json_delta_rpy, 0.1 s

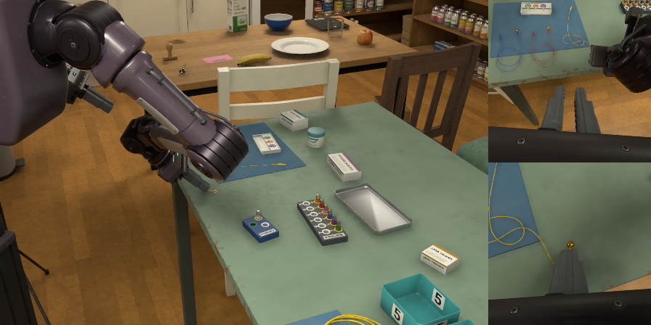R 355 -307 19, 26 -66 -70, -93 -37 0, 0. L 368 -57 204, 29 -72 -64, -93 -37 0, 12. Camera -760 -753 731, 84 26 -48, 28 -96 -2

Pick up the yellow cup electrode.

{"right": {"position": {"x": -0.2, "y": 0.9, "z": -0.3}}}
